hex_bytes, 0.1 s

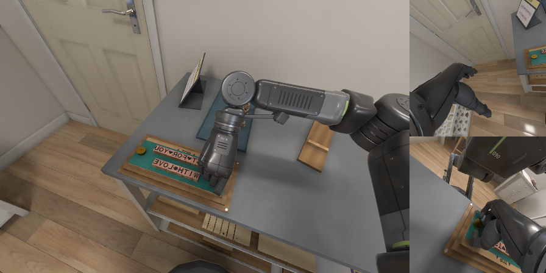R 58 381 193, 0 100 0, -30 0 -95, 19, tips 17 23 106, 17 71 108, 7 44 74, -10 41 66, -21 40 58. L -381 130 115, 0 100 0, 20 0 -98, 96, tips 15 12 123, 21 -106 124, 4 -106 125, -13 -107 122, -28 -104 102. Base. Head -12 35. Camera 406, 4 75 66, 100 -5 0

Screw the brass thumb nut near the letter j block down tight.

8038097FA80480A663CCE800800800800800800800800800800800800800800800800800800800800800000800800800800800800800800800800800800800800800800800800800800
